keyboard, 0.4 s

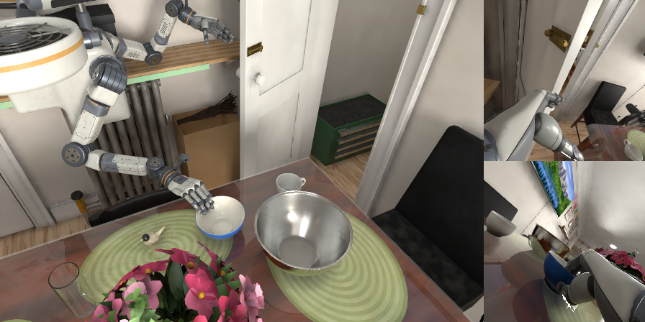R -104 763 669, 57 69 -44, 55 -72 -42, 0, tips 16 40 122, 21 56 124, 4 55 123, -12 56 121, -27 67 109. L -91 458 1296, 47 54 -70, -82 -4 -58, 96, tips 15 12 123, 21 -106 124, 4 -106 125, -13 -107 122, -28 -104 102. Camera 807, 0 65 76, 100 0 0

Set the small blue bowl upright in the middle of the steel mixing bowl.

R> d5 r52 s2 thumb 1 6 -4 index 0 -3 -1 middle 0 -2 -1
